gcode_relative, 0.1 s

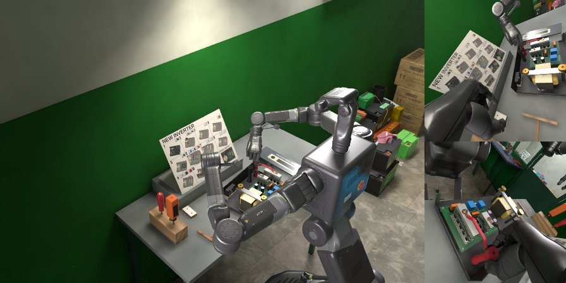R 463 -101 110, 0 0 -100, -58 81 0, 18, tips 15 24 124, 15 71 125, 6 44 71, -10 41 63, -21 38 57. L 367 303 273, 0 0 -100, -71 71 0, 19, tips 15 -23 124, 15 -71 125, 6 -43 74, -10 -40 66, -22 -39 59. Base. Camera -531 1197 1375, 58 -57 -57, -70 -71 -1

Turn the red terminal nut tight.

T1 G91 G1 X-0.7 Y0.6 Z0.7 A0.1 B0.1 C7.6 S17.7
T2 G91 G1 X0.0 Y0.0 Z0.0 A0.0 B0.0 C0.0 S19.0
